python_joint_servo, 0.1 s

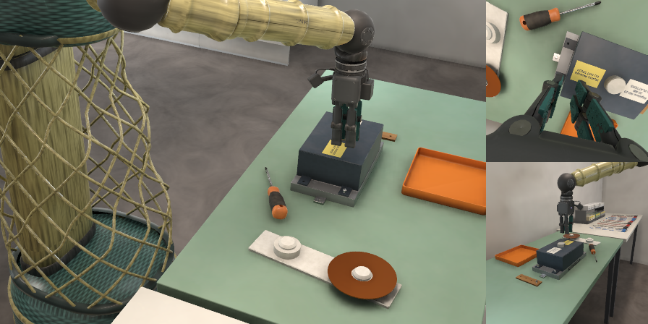R joints 89 33 73 91 -96 -74 58, 812 -122 972, 7 -5 -100, -2 100 -6, 25. Torso joints 813. Camera 1088 -1362 1701, -32 78 -54, 92 40 3
arm.servo_j([1.559, 0.584, 1.277, 1.594, -1.678, -1.283, 1.014])
arm.gripper.move(0.025)
torso.move(0.813)

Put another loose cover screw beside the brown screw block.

arm.servo_j([1.539, 0.624, 1.280, 1.569, -1.672, -1.277, 1.447])
torso.move(0.808)
